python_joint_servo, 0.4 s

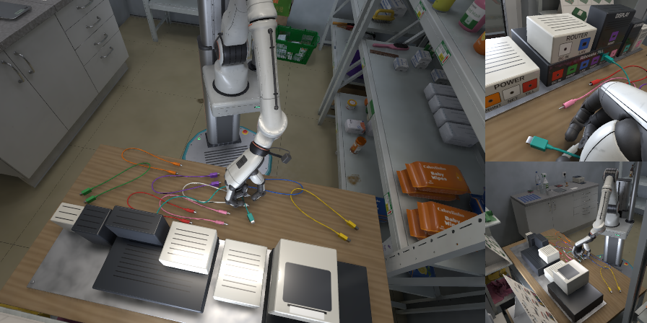R joints -4 21 123 -79 37 145, 628 -57 35, 36 15 -92, 15 -98 -10, 12, tips 24 42 154, 25 90 156, 9 62 105, -14 57 93, -30 55 84. Torso joints 507. Base. Camera 963 -202 810, -54 18 -82, 23 97 5
arm.servo_j([-0.074, 0.374, 2.147, -1.385, 0.646, 2.524])
arm.gripper.move(0.012)
arm.move_thumb(0.024, 0.042, 0.154)
arm.move_index(0.025, 0.090, 0.156)
arm.move_middle(0.009, 0.062, 0.105)
arm.move_ring(-0.014, 0.057, 0.093)
arm.move_little(-0.030, 0.055, 0.084)
torso.move(0.507)
base.move(0.000, 0.000, 0.000)

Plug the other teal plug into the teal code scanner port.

arm.servo_j([-0.064, 0.466, 2.027, -1.321, 0.643, 2.425])
arm.gripper.move(0.013)
arm.move_thumb(0.024, 0.042, 0.155)
arm.move_index(0.025, 0.091, 0.157)
arm.move_middle(0.009, 0.062, 0.106)
arm.move_little(-0.030, 0.056, 0.085)
